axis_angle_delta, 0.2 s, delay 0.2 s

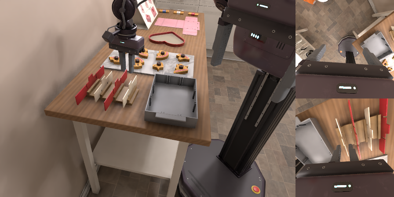R 500 -258 134, -1 0 -100, 53 -85 -1, 22. L 489 152 330, 0 0 -100, 0 -100 0, 110. Base. Camera 777 297 493, -44 -65 -63, -85 53 4

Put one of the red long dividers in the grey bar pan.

right position: 2.9 -3.6 -3.2; rotation: -0.03 -0.04 1.00 11.3
left position: 0.0 0.0 0.0; rotation: -0.72 -0.58 0.38 0.1
base: 0.0 0.0 0.0
